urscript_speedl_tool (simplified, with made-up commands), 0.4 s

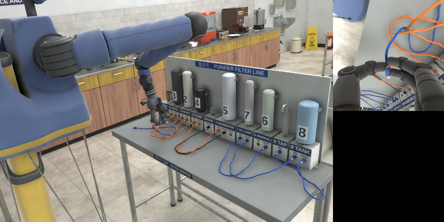R -83 662 1528, 25 97 -8, 44 -4 90, 2, tips 0 -16 159, 15 5 160, -15 14 160. Camera 788, -3 36 93, 100 8 0

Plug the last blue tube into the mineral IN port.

speedl(in_tool([-0.261, -0.088, 0.077, 0.08, -0.08, 0.24]), a=5)
rq_move(255)
set_thumb([0.000, 0.000, 0.000])
set_index([0.000, 0.000, 0.000])
set_middle([0.000, 0.000, 0.000])
